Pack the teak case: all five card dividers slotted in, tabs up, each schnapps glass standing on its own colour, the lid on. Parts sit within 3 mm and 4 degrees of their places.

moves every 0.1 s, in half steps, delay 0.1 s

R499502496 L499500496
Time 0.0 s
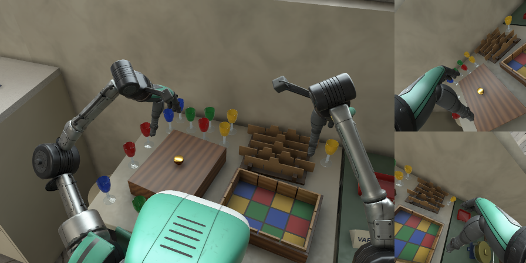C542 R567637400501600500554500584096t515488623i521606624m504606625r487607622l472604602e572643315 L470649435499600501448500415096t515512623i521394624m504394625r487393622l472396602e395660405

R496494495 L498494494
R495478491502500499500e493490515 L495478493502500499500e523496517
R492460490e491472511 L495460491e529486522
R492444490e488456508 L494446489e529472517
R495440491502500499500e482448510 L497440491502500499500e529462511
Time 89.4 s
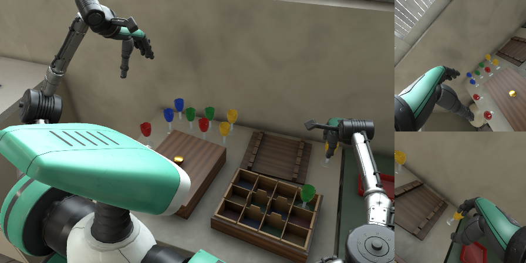C542 R594681437502599513527487595053t515512624i524580625m506581626r490540566l478539559e567638319 L451619462499600501448500415096t515512623i521394624m504394625r487393622l472396602e384636432

R539508566506536492500
R533516556505532493500
R521526535505524496500
R509532514505514496500
R500526497503508497500
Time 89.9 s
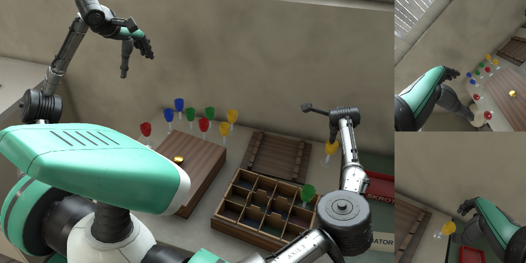C542 R603684452510598516550482584053t515512624i524580625m506581626r490540566l479539559e561638338 L451619462499600501448500415096t515512623i521394624m504394625r487393622l472396602e384636432

R496514493
hold
hold
hold
hold
hold
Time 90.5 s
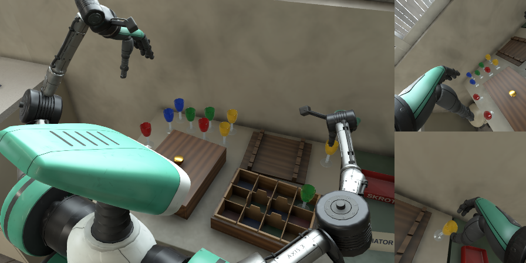C542 R604686453511598516552480583053t515512624i524580625m506581626r490540566l479539559e561639338 L451619462499600501448500415096t515512623i521394624m504394625r487393622l472396602e384636432

hold
R494514492500500497500
R494528492
R494540492
R496540493t500503500i500497500m500496500e487528534
R496538493t500505500i500495500m500494500
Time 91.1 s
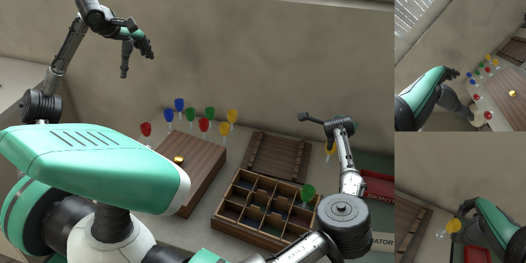C542 R603692452512598516551480583053t515512624i524580625m506581626r490540566l479539559e561640338 L451619462499600501448500415096t515512623i521394624m504394625r487393622l472396602e384636432

R495528494
R494520492t500505500i500495500m500494500
Rt500504500i500495500m500494500
Rt500504500i500495500m500494500
Rt500504500i500495500m500494499
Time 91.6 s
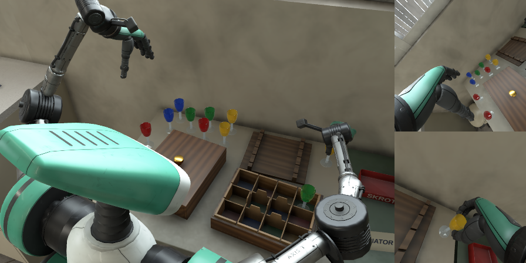C542 R603698452512598516551480583038t515519625i524573625m506571626r490540566l479539559e561642339 L451619462499600501448500415096t515512623i521394624m504394625r487393622l472396602e384636432

Rt500505500i500495500m500494499
R495496494t501500500i500495500m500499500
R495478494i500495500
R494456492500498500500t500506499i499499500m500497499
R491428489500488500500t500513498i499498499m500495498r500501498l500500498
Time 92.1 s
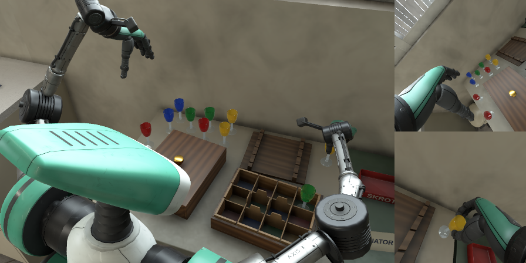C542 R604695452512598516551480583034t515518625i524567626m506568626r490540566l479539559e561641339 L451619462499600501448500415096t515512623i521394624m504394625r487393622l472396602e384636432

R489410483497476500500t500511498i499499499m500496498r500500497l501500497
R484402471497468500500t501511498i499497499
R473410458497464500500i499496499m500495498r500500497l501501497e501490494
R463426440497464500500i499495499r500500497e508490472
R458440426498464501500t501511498i500494499m500494499l500500498e514494460
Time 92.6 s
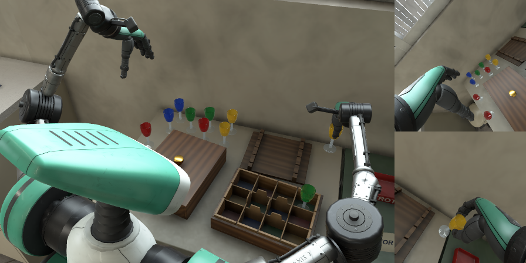C542 R600674447508598517531482593032t515521624i523569625m506568625r490540562l479540556e563637333 L451619462499600501448500415096t515512623i521394624m504394625r487393622l472396602e384636432

R452464413498464501500t500513497m500493498r500500497l500500498
R447480407498466501500l500500498
R443494402498468501500r500501497l500501498
R443498402498470501500l500501498
R444502401498470501500e507522440
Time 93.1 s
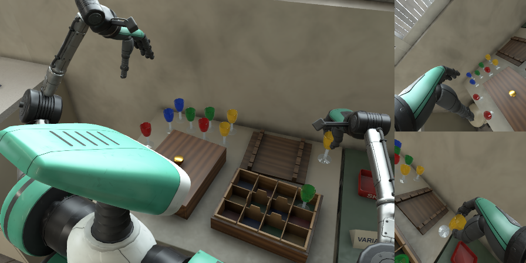C542 R587666426503598518502482598031t515522624i524568625m507568625r490540558l479540553e568637311 L451619462499600501448500415096t515512623i521394624m504394625r487393622l472396602e384636432

R444504401497470503500r500501498l500501499e503520443
R443504402497470503500e500520446
R443506402497472503500e495524450
R443506402500470503500t501513498r500502499l500501499e495524450
R443504402500470503500
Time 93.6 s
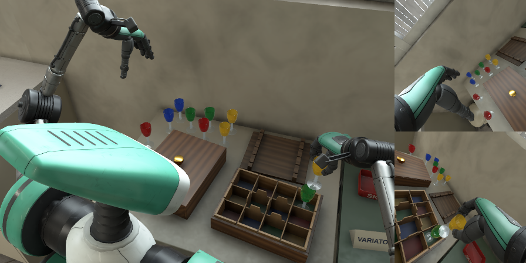C542 R573667402498599517478483596031t514522624i524568625m507568625r490542556l478541551e568644289 L451619462499600501448500415096t515512623i521394624m504394625r487393622l472396602e383636431

R444504401500470503500
R446508402500470503500
R450528414500468503500
R460546429500470503500
R476552455500476503500
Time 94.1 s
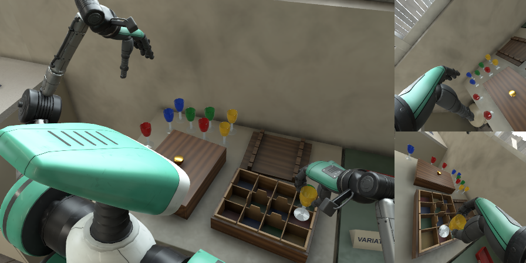C542 R560670379492598517453481586031t514522625i524568625m507568625r490543556l478542551e562651271 L451619462499600501448500415096t515512623i521394624m504394625r487393622l472396602e383636432

R489546478500484503500
R496530493
R499514498500498500500
hold
hold
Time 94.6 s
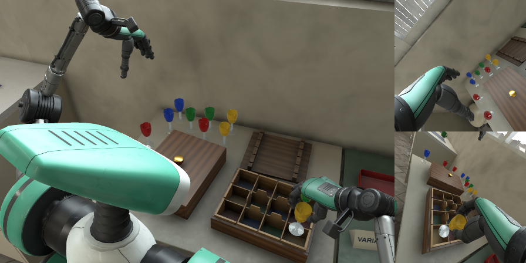C542 R558677375489598517445480581031t514522625i524568625m507568625r490543556l478542551e560654266 L451619462499600501448500415096t515512623i521394624m504394625r487393622l472396602e383636432

hold
R497524500497500497500
R496548501496500495500t502513497i499494498
R494570499496500495500
R499574498e510506518
R500560497e511506520
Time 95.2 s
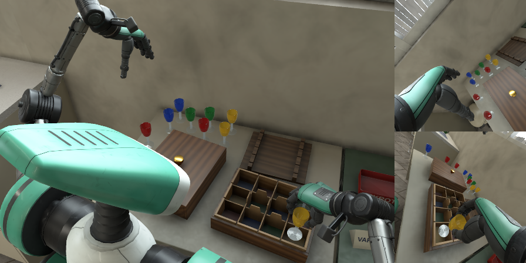C542 R558685376492599514445484582031t515521624i524568625m507568625r490543556l478542551e560654266 L451619462499600501448500415096t515512623i521394624m504394625r487393622l472396602e383636432

R500540497e512504521
R497520497
R497512497t501509498i499496499m499496499
R497506497
hold
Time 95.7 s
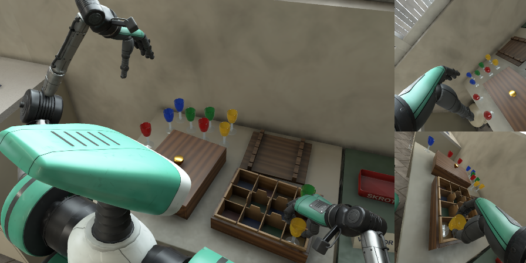C542 R558695376492599514445484582032t515521624i524568625m506568625r490543556l478542551e559656266 L451619462499600501448500415096t515512623i521394624m504394625r487393622l472396602e384636432

hold
hold
hold
Li501500500r500508501l500501501
Rt499509499 Li502500500m501500500r500538496l502520507
Lm502500500r502563471l505552499
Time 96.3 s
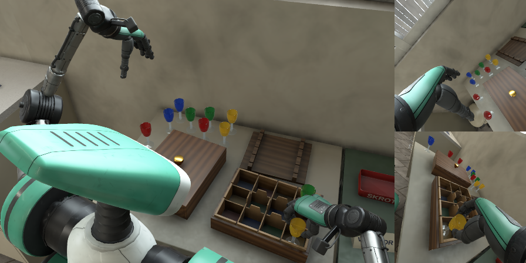C542 R558695376492599514445484582032t516522624i524569625m506568625r490543556l478542551e559656266 L451619462499600501448500415096t515512623i522394624m504394625r488398622l472397603e384636432

Li502500500r502555450l507563472
Lr502529450l505543453
Lr501507474l502516460
Lr501501494l500501483
Lr501500498l501500497
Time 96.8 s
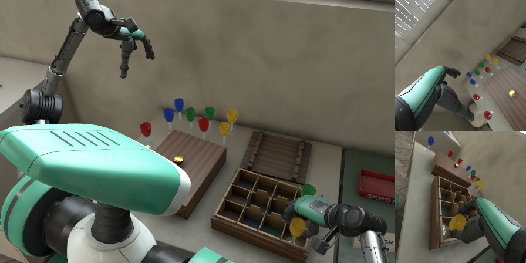C542 R558695376492599514445484582032t515521624i524569625m506568625r490543556l478542551e559656266 L451619462499600501448500415096t515512623i524395624m506394625r490461570l478461564e384636432

Rt500505499i500498499m500498499 Lr500499496l501499496
Rt500501500i500499500m500499500
R500502497501502502500t500499500i500501500m500501500 Ll500500498
Rt500498500i500502500m500502500 Ll500500499
Rt500498500i500502500m500503500
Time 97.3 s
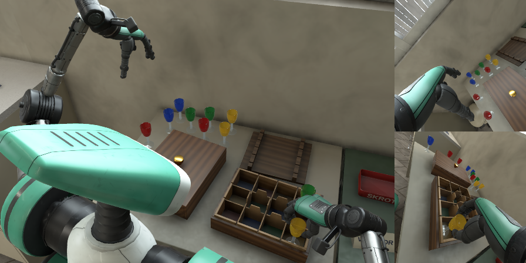C542 R558695376492599515445483582034t515520625i524570625m506569625r490543556l478542551e559656265 L451619462499600501448500415096t515512623i524395624m506394625r490460566l479461560e384636432

Rt500497500i500503500m500503500
R497488497t500492500i500508500m500510500r500498504l501498503 L493502488500504500500t500495501i500509501m500506500e503500503
R497464497500498500500t500494500i500509500m500510500l500499503 L483502476500510500500t500489501i500514501m500511500e485500497
R496434498496504498500r500498507l501497504e519488533 L469500459500520500500t500489501i500514501m500512500e464498488
R493408498492516496500m501503500l500499505e522490536 L456500443500530500500t500487500i500511500m500512500e449498479
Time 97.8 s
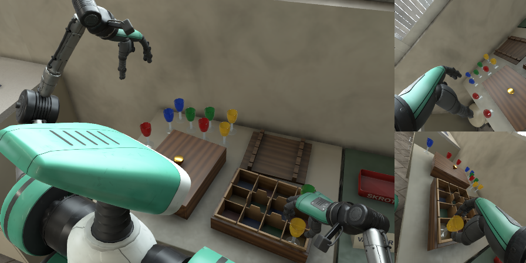C542 R558691376492599514445483582051t515513625i524579625m506579625r490541559l478541553e559655265 L449619459499600501444500417086t515505624i524406626m506401625r490460566l479461559e382636431

R495392497487526497500l500500503 L448500434500536500500t500488500i500511500m500512500e443500474
R497380497487530497500r500500502l500500503 L446496431499538498500t500487500i500509500m500512500e451508478
R509394485486532496500r500500502 L445496426497538500500t500494500i500504500m500505500e458512480
R525418467485534494500 L445498426497538500500t500495500i500502500m500505500e466516484
R539448455486532496500r500500502l500500501 L446498428497538500500i500502500m500501500
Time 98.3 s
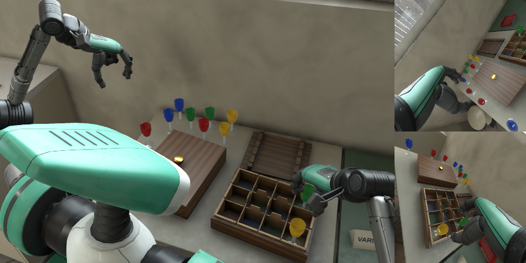C542 R559664374498600505466495594053t515513624i524580625m507581625r490541564l478540558e562652270 L437619443499600501421500438057t515489624i524418626m506416625r490460566l479461559e366637424

R539476455490524498500l501500501 L449500428497538500500t500491499i500505499m500505499r500500498l500500498
R527494467495514497500 L451504431498538501500t500499500i500501500m500501500r501500500l500501500
R513500481l501500501 L455512439500540500500i500499500r500500501l500500501
R502502493 L460522448499540498500r500500501
L463532455497538500500
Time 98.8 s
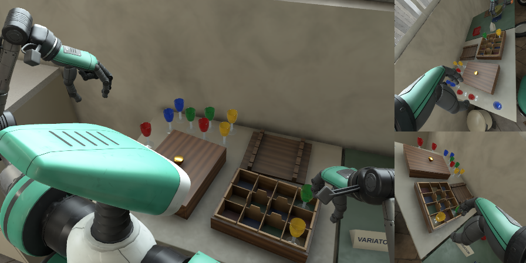C542 R567659366501600499481501598053t515513624i524580625m507581625r490541566l479539559e561652268 L425621427499600502405500468051t515486624i524420625m506419625r490460566l479461559e355641417

L470542463497538500500
L477552469499538498500
L484562477499538498500
L489572486500538500500
L494578492498538501500
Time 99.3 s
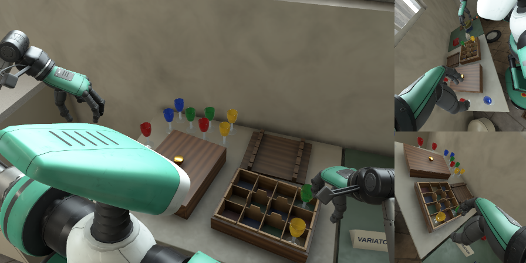C542 R566659366501600499480501598053t515513624i524580625m507581625r490541566l479539559e561652268 L419633419500600501400500501053t515487624i524420625m506419625r490460566l478461560e343648404

L496584495500538500500
L497586497499538498500
L495588497499538498500
R497500497 L495586497500538500500e501506504
L496586498502538499500
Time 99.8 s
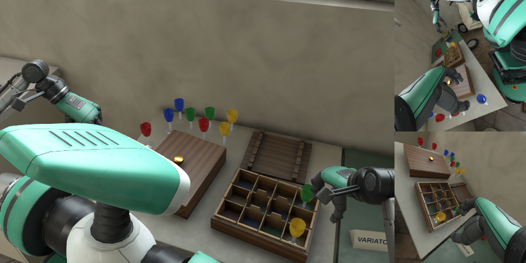C542 R566659366501600499480501598053t515513624i524580625m507581625r490541566l479539559e561652268 L419655419499600500406500534053t515487624i524420625m506419625r490460566l478461560e335649390

L499586498502538499500
L497586497500538500500
L497584497500538500500
L497582497502536499500
L497572497502530499500
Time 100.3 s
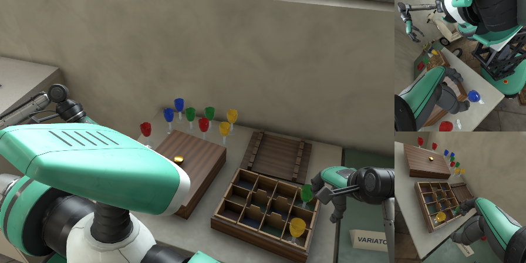C542 R566659366501600499480501598053t515513624i524580625m507581625r490541566l479539559e561652268 L419678419500600500424500565053t515487624i524420625m506419625r490460566l478461560e335650389

L497554497502520499500
L497534497500510500500
L497518497500504500500
hold
hold
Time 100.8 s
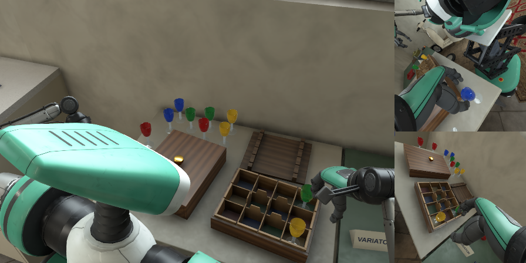C542 R566659366501600499480501598053t515513624i524580625m507581625r490541566l479539559e561652268 L419687419500600500431500573053t515487624i524420625m506419625r490460566l478461560e335649390

hold
hold
hold
L495500497
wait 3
L497518500
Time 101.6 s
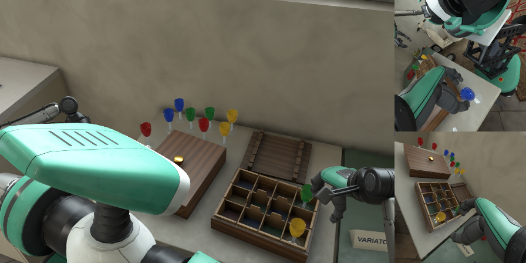C542 R566659366501600499480501598053t515513624i524580625m507581625r490541566l479539559e561652268 L419686418500600500431500572053t515487624i524420625m506419625r490460566l478461560e335649389

L497536503502500499500t500497500i500503500m500503500
L496544501t500495500i500505500m500505500
L496538498t500495500i500505500
L497524497t500495500i500505500m501505500
Lt500496500i500505500m501505500
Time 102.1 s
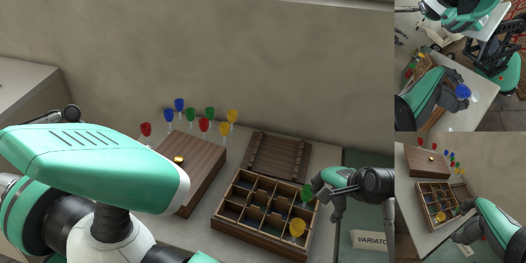C542 R566659366501600499480501598053t515513624i524580625m507581625r490541566l479539559e561652268 L419694419500600500431500572044t515483624i524424625m506424625r490460566l478461560e335649388

Lt500496500i500505500m500505500
Lt500496500i500505500m500505500
Lt500496500i500505500m500505500
L497498500t500501500i500505500m500501500
L499480498500496500500t500499500i500501500m500501500
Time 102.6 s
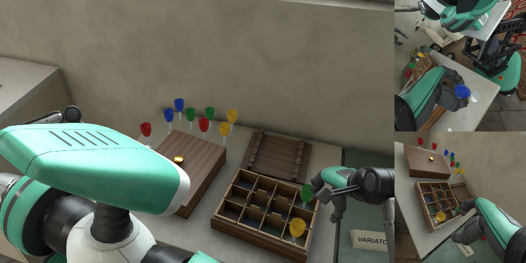C542 R566659366501600499480501598053t515513624i524580625m507581625r490541566l479539559e561652268 L419695419500600500431500572034t515479625i524431626m507429626r490460566l478461560e335649388

L500456497500490500500t500493499i499502499m500503499r500500499l500500499
L511428494500480500500t501486498i499503499m500505498r500500497l501500497
L522414489500472500500t501489498e517510540
L544418484500466500500t501489498i500505499m500505498r500500497
L562434481500462500500t501489498m500506498r500500497l501500497
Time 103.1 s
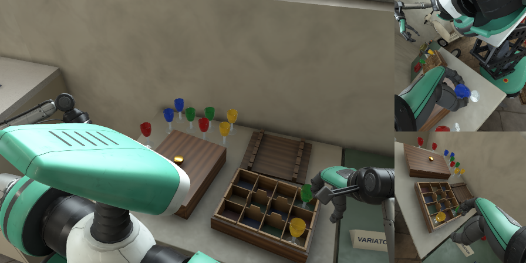C542 R566659366501600499480501598053t515513624i524580625m507581625r490541566l479539559e561652268 L422680418500600501421500561033t515478625i523431625m507429625r490460564l479461557e335649388

L581454475500462500500t501488497i499506498m499507498
L592472471499462498500r500500497
L603488468499464498500r500500497l500500498
L606498468499466498500l500500498
L607502467499468498500e591506611
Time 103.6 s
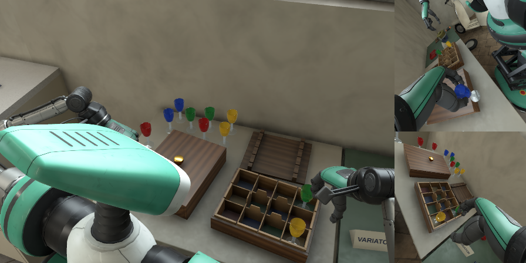C542 R566659366501600499480501598053t515513624i524580625m507581625r490541566l479539559e561652268 L445671412499600500405499532032t515478624i523432625m506430625r490460559l479461554e342650403

L607502467502466499500r500499498l500499498e609504607
L606502465502466499500e620498599
L606504465502466499500e629498588
L607504467502466499500r499499499l500499499e638488573
L608502468500466500500e643482558
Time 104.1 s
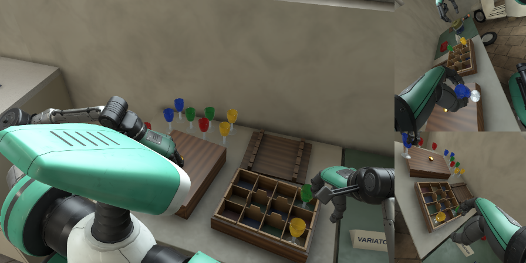C542 R566659366501600499480501598053t515513624i524580625m507581625r490541566l479539559e561652268 L472671405500600500400500503032t515478624i523432625m506430625r491459557l479460552e367650427

L608502468500466500500e645478541
L608504468502466499500t500488497r500498499l500499499e642476525
L607506467502466499500e640474510
L607504469502466499500
L607502469503466500500
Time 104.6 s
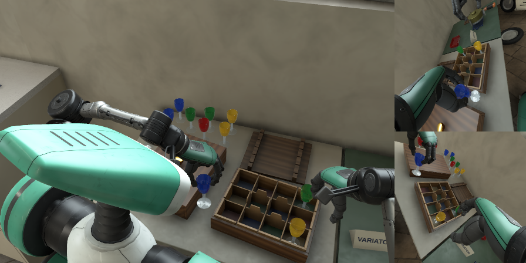C542 R566659366501600499480501598053t515513624i524580625m507581625r490541566l479539559e561652268 L500671397500600499403500474032t515478624i523432625m506430625r490457556l478458551e402642436

L607504469503466500500
L605504471502466499500
L597508473502470499500e605484455
L569516480502476499500e573496466
L538524490502484499500e540510483
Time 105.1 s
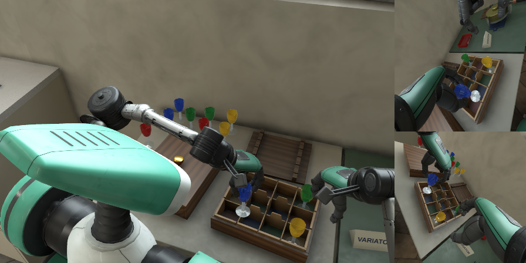C542 R566659366501600499480501598053t515513624i524580625m507581625r490541566l479539559e561652268 L526671390500600500414500449032t515478624i523432625m506430625r490457556l478458550e433635427

L514522499502490499500
Lt501492499i500503500m501505499
L499504498
hold
hold
